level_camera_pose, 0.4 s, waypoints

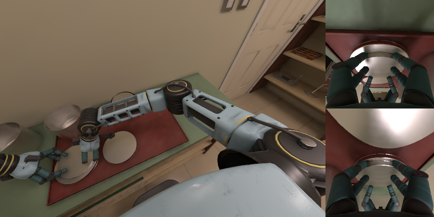R -329 522 164, -40 90 -19, 43 0 -90, 53, tips 19 -34 131, 19 35 131, -19 34 131, -19 -34 131. L -430 521 114, 40 89 20, -43 0 90, 53, tips 19 35 131, 19 -34 131, -19 -34 131, -19 34 131. Base. Camera 566, 0 78 62, 100 0 0
R418630291460590481543500410053t500500500i500500500m500500500r500500500 L393630278540589520457500590053t500500500i500500500m500500500r500500500 B500500500

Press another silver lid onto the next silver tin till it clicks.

R417625291459589481543500410052t499500500i500498501 L394624280541589520457500590051t500499500 B500499500
